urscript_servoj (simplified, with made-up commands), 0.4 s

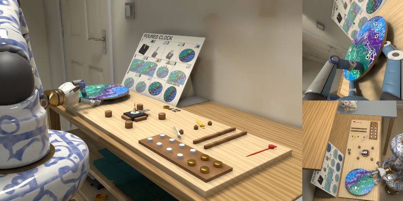R joints -78 54 -12 123 -134 78 4, 426 426 68, 91 41 -5, -5 -3 -100, 89, tips 0 16 119, 60 35 147, -62 35 147. Torso joints 490. Base. Camera -56 -648 355, 57 77 -28, 80 -59 -1
servoj([-1.3574, 0.9490, -0.2044, 2.1395, -2.3351, 1.3548, 0.0659])
rq_move(96)
set_thumb([0.000, 0.016, 0.119])
set_index([0.060, 0.035, 0.147])
set_middle([-0.062, 0.035, 0.147])
set_torso([0.490])
set_base([0.000, 0.000, 0.0000])

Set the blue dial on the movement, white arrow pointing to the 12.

servoj([-1.3645, 0.9553, -0.2108, 2.1365, -2.3288, 1.3855, 0.0695])
rq_move(85)
set_thumb([0.000, 0.032, 0.102])
set_index([0.059, 0.030, 0.147])
set_middle([-0.060, 0.035, 0.145])
